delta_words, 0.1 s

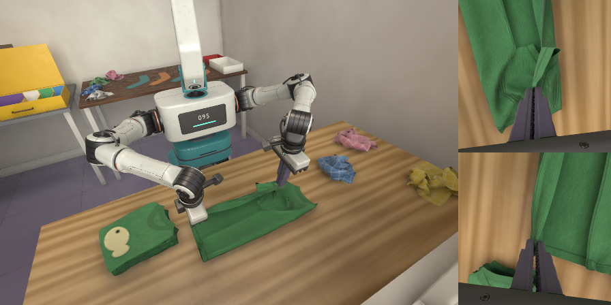R -157 607 479, -16 93 34, 41 37 -83, 5. L 148 549 570, -7 98 16, -41 -18 90, 2. Base. Camera 1450, -3 59 81, 100 6 0

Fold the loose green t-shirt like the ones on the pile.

R right 2 down 3 near 4 tipaway 2 tipleft 1 open 2 L right 8 down 13 near 17 tipaway 1 close 2 B500500500
